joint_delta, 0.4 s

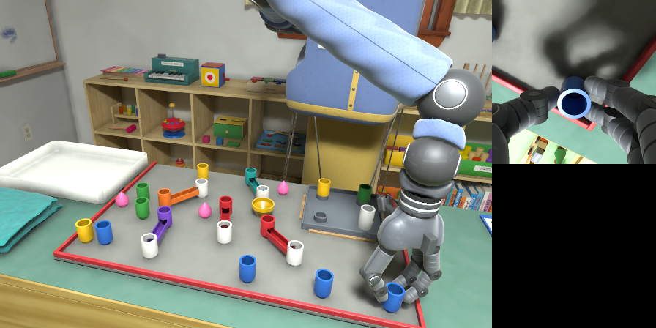R joints 102 -12 -120 69 -63 22 43, 796 276 58, 0 0 -100, -65 76 0, 23, tips 0 -25 176, 15 19 178, -15 21 178. Torso joints 631. Base. Camera 1354 229 548, -81 -38 -44, -44 90 3

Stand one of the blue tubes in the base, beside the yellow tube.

R533547525598494482540484t500519493i500486495m500486495 B500500500
